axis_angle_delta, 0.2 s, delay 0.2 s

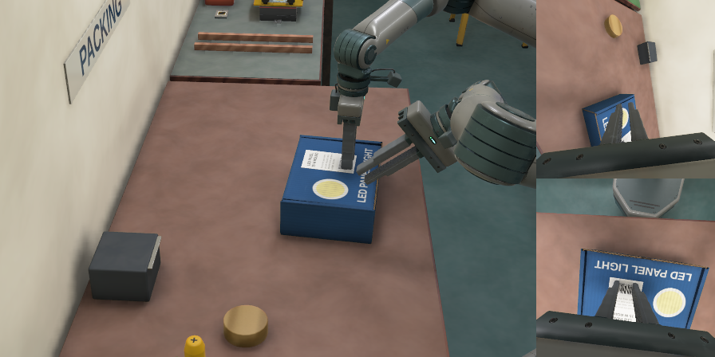R 662 -76 96, 1 0 -100, -2 100 0, 30. L 608 112 183, 76 2 -65, 65 1 76, 14. Base. Camera 532 1480 1041, 16 -83 -54, -98 -19 0

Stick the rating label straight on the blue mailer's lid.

right position: -0.2 -0.5 2.3; rotation: 0.24 0.97 -0.02 0.5
left position: 0.0 0.0 0.0; gripper: 4.0
base: 0.0 0.0 0.0
